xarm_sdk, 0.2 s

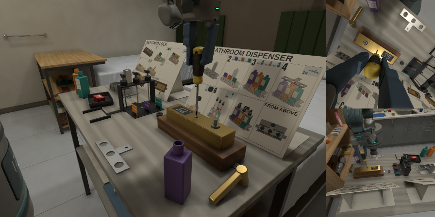R 611 -92 262, 0 0 -100, -17 99 0, 31. Camera 195 -447 357, 60 69 -40, 75 -66 -2
arm.set_servo_cartesian([611.4, -92.0, 261.5, 180.0, -0.1, -170.2])
arm.set_gripper_position(289)

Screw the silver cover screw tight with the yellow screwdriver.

arm.set_servo_cartesian([607.0, -101.0, 261.3, 179.5, -0.5, -138.2])
arm.set_gripper_position(201)
